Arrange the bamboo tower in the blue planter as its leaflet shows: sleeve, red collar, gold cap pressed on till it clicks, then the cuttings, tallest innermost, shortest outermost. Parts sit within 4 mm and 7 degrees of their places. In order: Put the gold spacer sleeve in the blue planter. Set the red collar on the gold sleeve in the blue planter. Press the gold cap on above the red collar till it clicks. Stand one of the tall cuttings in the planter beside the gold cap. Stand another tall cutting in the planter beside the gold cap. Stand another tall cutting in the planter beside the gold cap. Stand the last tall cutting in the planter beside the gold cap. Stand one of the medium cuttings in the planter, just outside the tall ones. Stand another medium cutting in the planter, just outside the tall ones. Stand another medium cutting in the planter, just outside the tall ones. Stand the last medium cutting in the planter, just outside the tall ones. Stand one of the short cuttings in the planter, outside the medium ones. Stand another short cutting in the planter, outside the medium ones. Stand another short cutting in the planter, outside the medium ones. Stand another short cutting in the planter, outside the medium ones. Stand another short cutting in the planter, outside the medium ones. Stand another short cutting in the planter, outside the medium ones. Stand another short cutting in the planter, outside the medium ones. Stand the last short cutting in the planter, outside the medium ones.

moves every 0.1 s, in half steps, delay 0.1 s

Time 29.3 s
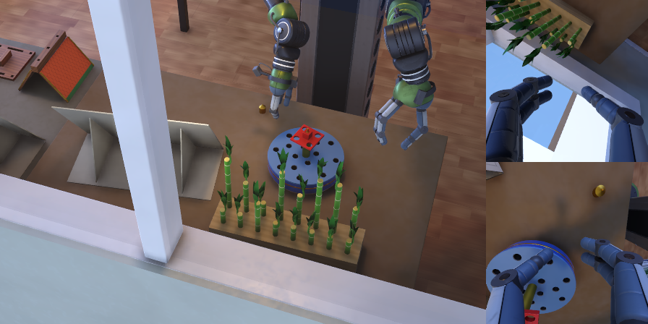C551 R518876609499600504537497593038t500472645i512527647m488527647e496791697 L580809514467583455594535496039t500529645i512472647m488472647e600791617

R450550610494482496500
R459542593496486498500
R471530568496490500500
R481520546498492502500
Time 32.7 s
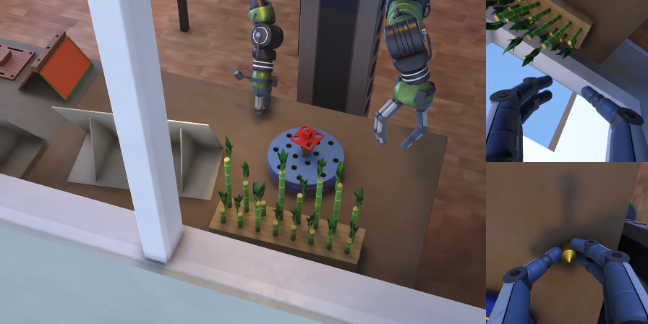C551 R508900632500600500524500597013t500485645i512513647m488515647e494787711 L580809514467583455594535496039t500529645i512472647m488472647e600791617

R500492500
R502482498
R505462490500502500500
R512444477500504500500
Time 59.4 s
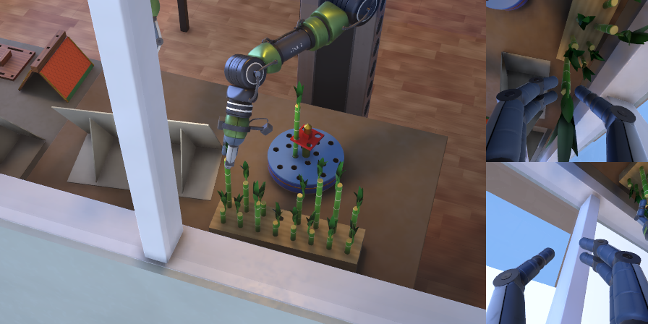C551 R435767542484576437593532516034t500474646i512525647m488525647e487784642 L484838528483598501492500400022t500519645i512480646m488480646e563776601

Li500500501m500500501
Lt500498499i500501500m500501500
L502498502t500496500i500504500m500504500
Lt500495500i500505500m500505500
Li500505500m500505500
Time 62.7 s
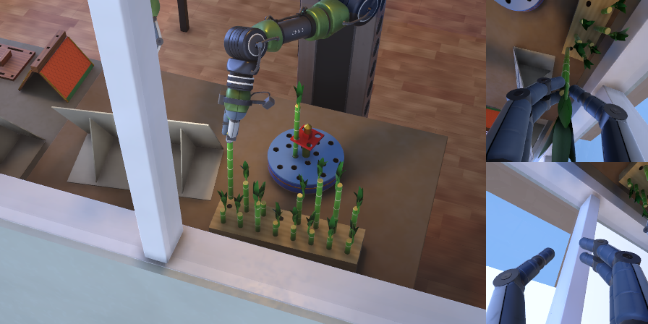C551 R435767542485576437593532516034t500474646i512525647m488525647e487784642 L487820533482598500497500400005t500511645i512488647m488488647e565778604

L556482582502486498500
L561480586502486498500
L565480587502486498500
L567478589502486498500
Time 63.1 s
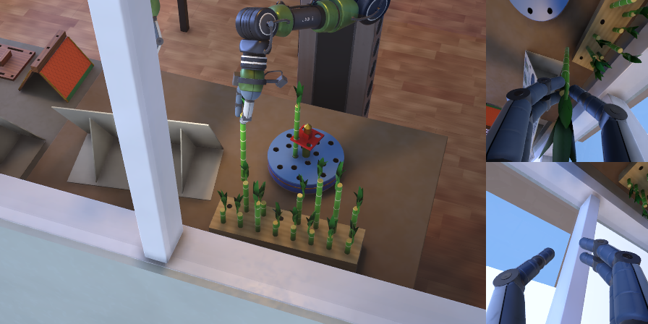C551 R435767542485576437593532516034t500474646i512525647m488525647e487784642 L495818547483599499505500400005t500511645i512488647m488488647e573785613

L571476593502486498500
L573474597502488498500
L576474599502488498500
L578472598502490498500
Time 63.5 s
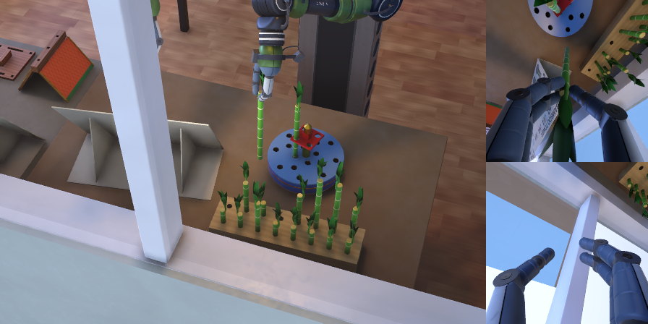C551 R435767542485576437593532516034t500474646i512525647m488525647e487784642 L507814562484599498514500401005t500511645i512488647m488488647e583790623

L577470596500492500500
L580470582500492500500
L581472566502492500500
L579476540502492498500
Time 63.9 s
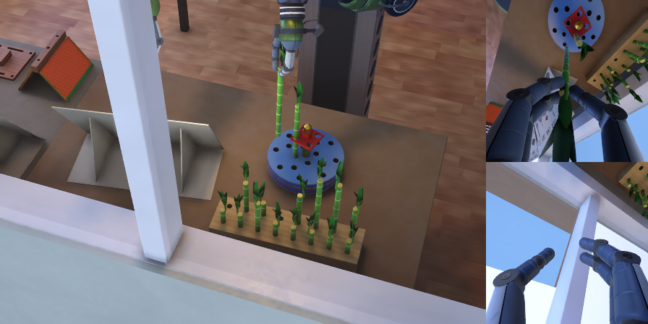C551 R435767542485576437593532516034t500474646i512525647m488525647e487784642 L520809578484599496519500402005t500511645i512488647m488488647e596792631

L574480519502492498500
L560488498500492498500
L545494489500492498500
L527500488500494500500
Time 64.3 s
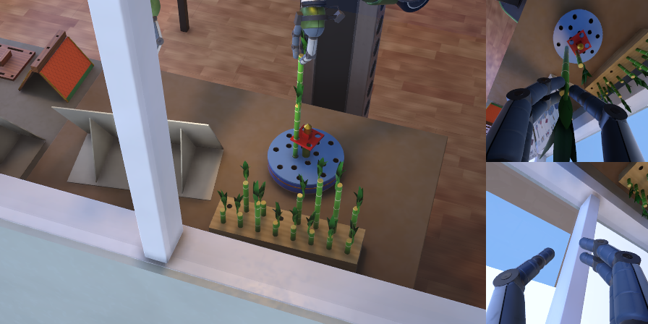C551 R435767542484576437593532516034t500474646i512525647m488525647e487784642 L533805583484599496524500403005t500511645i512488647m488488647e605793635

L516502493500496500500
L508502497
L506502500
L504502500
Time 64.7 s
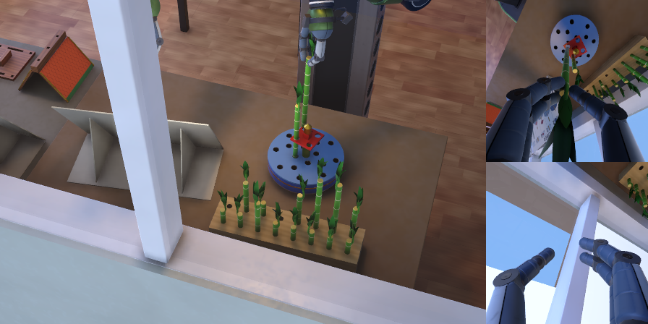C551 R435767542484576437593532516034t500474646i512525647m488525647e487784642 L536806581484599496527500404005t500511645i512488647m488488647e606793636

hold
L502502502
hold
hold
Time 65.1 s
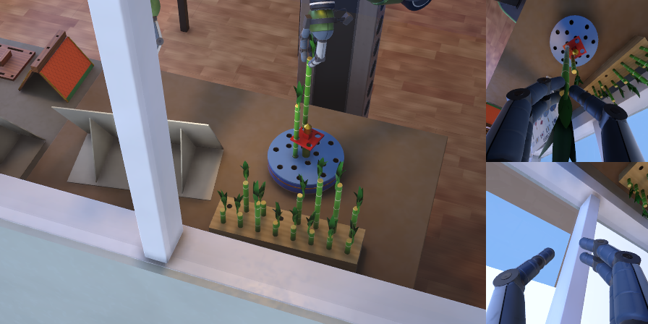C551 R435767542484576437593532516034t500474646i512525647m488525647e487784642 L537806581484599496527500404005t500511645i512488647m488488647e607793636

hold
L500500502500498500500
L502502500502498498500
hold
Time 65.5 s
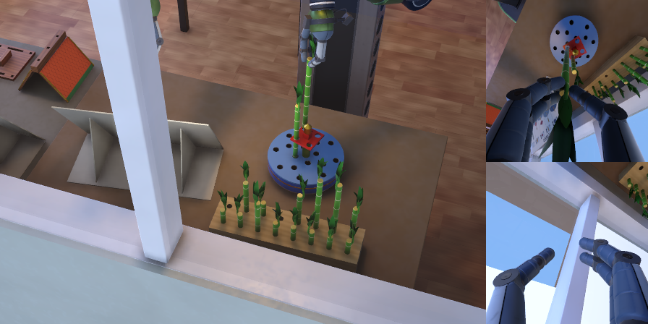C551 R435767542484576437593532516034t500474646i512525647m488525647e487784642 L537806581484599496527500404005t500511645i512488647m488488647e607793636

hold
hold
L502500504
L502502504
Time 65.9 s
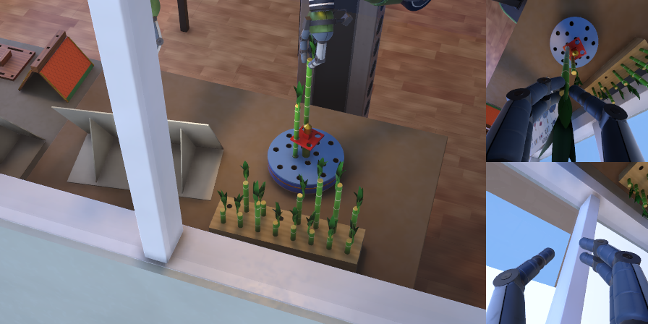C551 R435767542484576437593532516034t500474646i512525647m488525647e487784642 L537807580485599497528501404005t500511645i512488647m488488647e606793636

L502506504
L502510502
L500514502
L500512502
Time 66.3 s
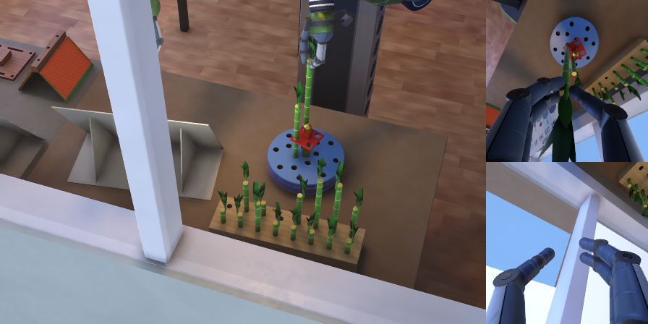C551 R435767542484576437593532516034t500474646i512525647m488525647e487784642 L537808581486599497528501404005t500511645i512488647m488488647e607793636

L500508502
hold
hold
hold
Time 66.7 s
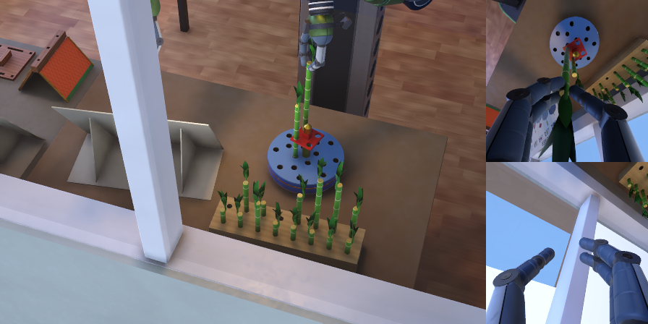C551 R435767542484576437593532516034t500474646i512525647m488525647e487784642 L537809581485599497528501404005t500511645i512488647m488488647e608793637

L502512502
L502528502
L502548502
L502560502
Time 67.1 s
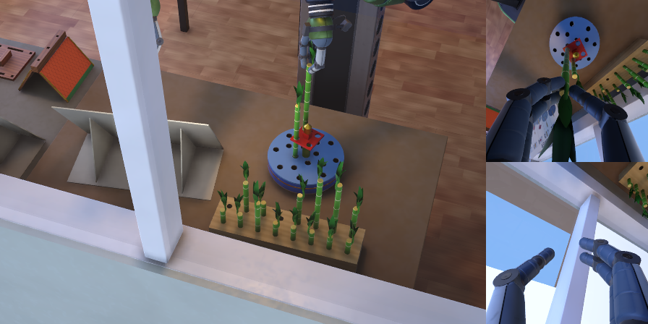C551 R435767542484576437593532516034t500474646i512525647m488525647e487784642 L537812581486599497528501404005t500511645i512488647m488488647e608793637

L502562504
L500556502
L500542502
L502526502
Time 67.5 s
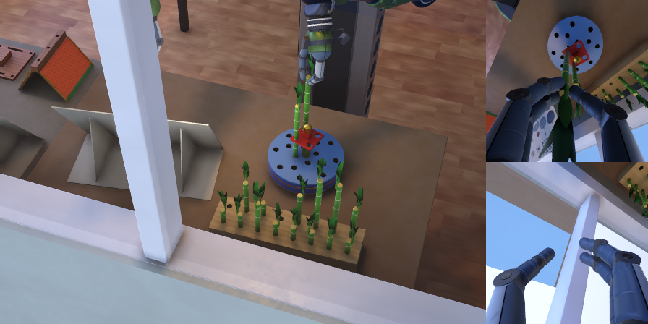C551 R435767542484576437593532516034t500474646i512525647m488525647e487784642 L537823581486599497528501404005t500511645i512488647m488488647e612793639

L502512502
hold
hold
hold
